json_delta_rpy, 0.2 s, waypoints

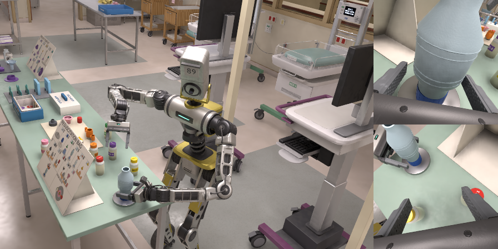R 402 -183 177, 45 40 -80, 66 -75 0, 88. L 503 0 62, 23 -94 -25, -97 -24 0, 96. Base. Camera 1434 1038 1159, -70 -54 -46, -65 76 10

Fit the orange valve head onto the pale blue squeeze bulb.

{"right": {"position": {"x": -13.1, "y": -51.9, "z": -4.4}, "rotation": {"roll": -0.4, "pitch": 0.4, "yaw": -0.8}}, "left": {"position": {"x": 1.0, "y": -3.7, "z": 18.0}, "rotation": {"roll": -5.2, "pitch": -0.9, "yaw": 0.1}}}
